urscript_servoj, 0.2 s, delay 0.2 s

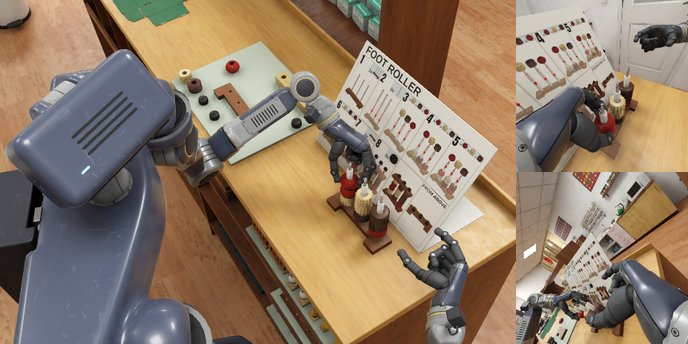R joints 28 35 -51 65 117 -58 -1, 533 29 1022, -36 93 0, 93 36 0, 50, tips 15 3 124, 15 91 125, 6 44 75, -10 40 66, -21 39 60. L joints 72 33 -52 93 69 -89 -12, 453 269 952, -16 -48 -86, -95 30 0, 38, tips 15 -19 124, 24 -72 126, 5 -73 125, -10 -43 56, -22 -42 51. Torso joints 630. Base. Camera 231 -490 1972, 1 63 -78, 99 -14 -10
servoj([0.4889, 0.6079, -0.8843, 1.1355, 2.0347, -1.0077, -0.0215]) # right
rq_move(123) # right
set_thumb([0.015, 0.003, 0.124]) # right
set_index([0.015, 0.091, 0.125]) # right
set_middle([0.006, 0.044, 0.075]) # right
set_ring([-0.010, 0.040, 0.066]) # right
set_little([-0.021, 0.039, 0.060]) # right
servoj([1.2550, 0.5790, -0.9106, 1.6305, 1.1978, -1.5508, -0.2172]) # left
rq_move(153) # left
set_thumb([0.015, -0.019, 0.124]) # left
set_index([0.024, -0.072, 0.126]) # left
set_middle([0.005, -0.073, 0.125]) # left
set_ring([-0.010, -0.043, 0.056]) # left
set_little([-0.022, -0.042, 0.051]) # left
set_torso([0.630])
set_base([0.000, 0.000, 0.0000])

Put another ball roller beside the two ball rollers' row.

set_middle([0.006, 0.043, 0.075]) # right
set_ring([-0.010, 0.040, 0.067]) # right
set_little([-0.021, 0.039, 0.059]) # right
servoj([1.2573, 0.5720, -0.9135, 1.6294, 1.1913, -1.5472, -0.2246]) # left
rq_move(141) # left
set_thumb([0.015, -0.018, 0.124]) # left
set_index([0.024, -0.076, 0.126]) # left
set_middle([0.006, -0.076, 0.125]) # left
set_little([-0.021, -0.041, 0.051]) # left
set_base([0.000, 0.000, -0.0001])
